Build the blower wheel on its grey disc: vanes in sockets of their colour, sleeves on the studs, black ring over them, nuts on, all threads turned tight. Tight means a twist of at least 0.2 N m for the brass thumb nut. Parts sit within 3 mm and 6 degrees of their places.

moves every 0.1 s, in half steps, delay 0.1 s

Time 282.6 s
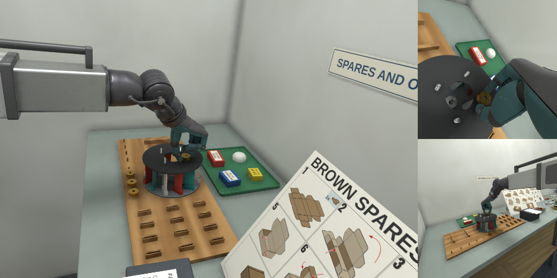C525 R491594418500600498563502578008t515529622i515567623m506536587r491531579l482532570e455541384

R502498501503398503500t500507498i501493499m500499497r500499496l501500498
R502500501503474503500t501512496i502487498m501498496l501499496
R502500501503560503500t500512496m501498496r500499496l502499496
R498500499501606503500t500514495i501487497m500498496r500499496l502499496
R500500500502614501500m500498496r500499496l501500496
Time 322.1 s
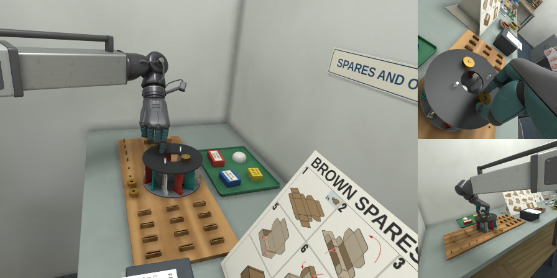C525 R473594426500600500515500401003t516531622i515566623m507532570r492528565l483531557e447541435

R501498496499400502500i501500500m500499501
R501498496500386500500i500501500
R501500498500386500500t499500500i500501500r500500499
R501500498500386500500t499499500i500503500r500500499
R503500499501384498500t499497500i500503500
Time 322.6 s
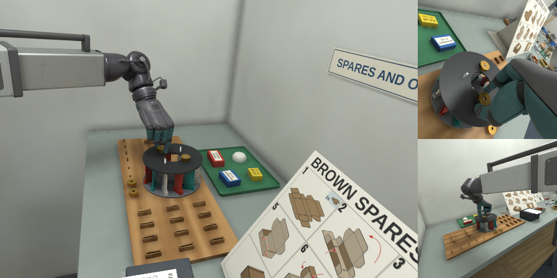C525 R473594426498600500576501435006t517528622i515568623m507532571r492528566l483531557e433541423

R503500499503384499500
R503500499503384499500t500496500m500501503r500500503l500499504
R503500499503386499500t499503499m499505516r499503512l499501514
R503498499504388500500t499507500i500496500
R504498500504390500500t499506500
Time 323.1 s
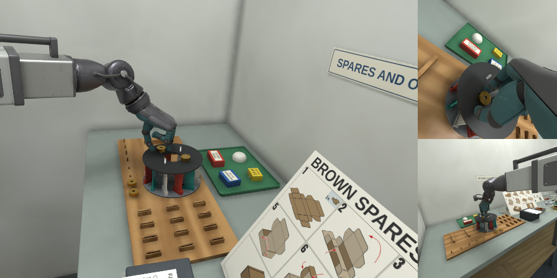C525 R473594426498600498597502523012t516525622i515571623m507532573r492528568l483531559e429541399

R504498500504388500500t500505500i500495500
R504498500502386501500t500502499i500498500
R504498501502384501500t500507498i501493499m500499499r500500498l501500499
R504498501504388501500t500512496i501488498m501498496r500499496l501499497
R504498500504450501500t500514495i502486497l502499496
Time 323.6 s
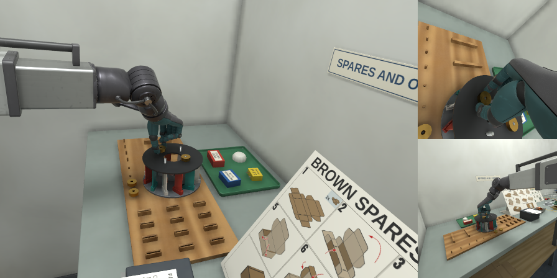C525 R473594426500600498522502597006t516530622i515567623m506536587r491531578l482532570e448541387

R504498500503538503500m500498496r500499496l502499496
R502500501501596503500t499516494i502487497m500498496r500499496l502500496
R503500499500612500500t500515495m500498496r500499496l501500496
R504498500500614500500m500499496r500499496l501499496
R504498500501612498500t502514495m500499496r500499496l501499496
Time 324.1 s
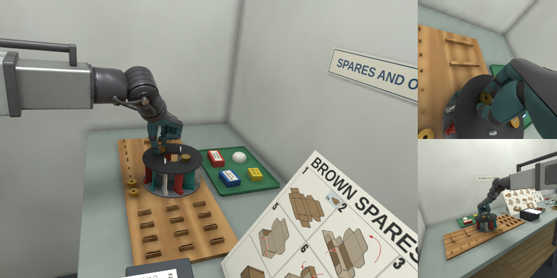C525 R473594426498600499549501587003t514531622i516566623m507533580r491530573l483531563e442541388

R503498499501612498500m500499496r500499496
R503498499499612497500m500499496r500499496
R504498500498614499500m500499496r500500496l500501499
R505498498498616499500m500500496r500500496l500501499
R503498497498616499500
